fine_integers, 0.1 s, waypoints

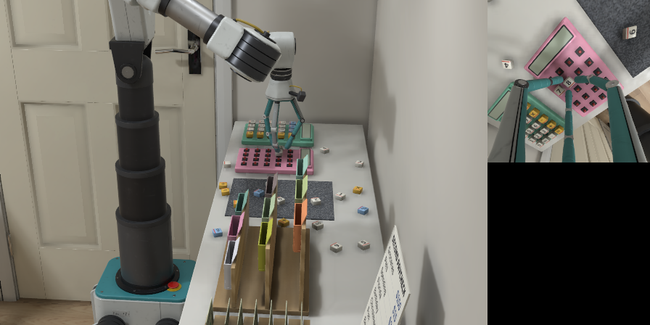R 400 47 51, 0 0 -100, -96 -27 0, 28, tips 0 -20 200, 17 10 200, -18 10 200. Base. Camera 465 -1842 853, -8 91 -41, 100 9 0
39989,4671,5141,-24993,18984,-39,2785,0,-2026,19965,1733,1011,19981,-1790,1030,19982,0,0,0

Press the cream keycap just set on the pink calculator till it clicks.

40891,3546,5141,-25120,18917,33,2893,0,-1929,19972,1729,997,19986,-1836,1086,19981,-5,11,2
